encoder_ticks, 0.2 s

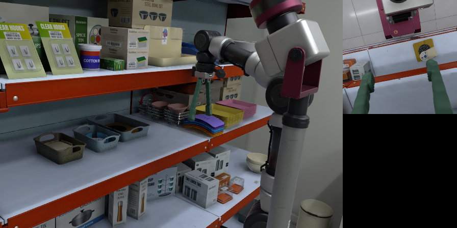R joints -12 -6 -19 80 -2 104 -8, 357 -57 1393, 0 0 -100, 0 100 0, 96. Torso joints 214. Camera -253 906 1691, 59 -77 -26, -78 -62 8
1908,1981,1826,2963,2025,3234,1961,96,214

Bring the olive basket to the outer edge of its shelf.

1909,1983,1827,2953,2025,3242,1960,96,189
